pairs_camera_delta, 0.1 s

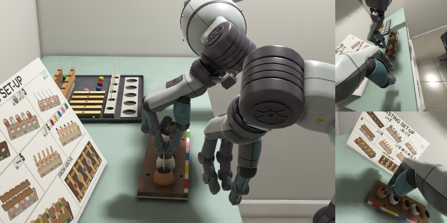R -11 73 1002, -8 92 38, -99 -10 2, 0, tips 21 44 154, 25 63 155, 9 54 91. L 104 129 786, -1 92 39, 41 36 -84, 20, tips 21 -38 153, 30 -78 155, 6 -78 154. Base. Camera 559, 2 -92 -38

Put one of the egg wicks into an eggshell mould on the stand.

R: position x=+0 y=+13 z=+5 rotation rx=-0.1 ry=+0.0 rz=+0.0 thumb thumb_x=+1 thumb_y=+4 thumb_z=-1 index index_x=+0 index_y=+2 index_z=+0 middle middle_x=+0 middle_y=+0 middle_z=+0 | L: position x=+0 y=+0 z=+0 grip=+1 thumb thumb_x=+0 thumb_y=+0 thumb_z=+0 index index_x=+0 index_y=+0 index_z=+0 middle middle_x=+0 middle_y=+0 middle_z=+0 | base forward=+0 left=+0 turn_left=+0.0
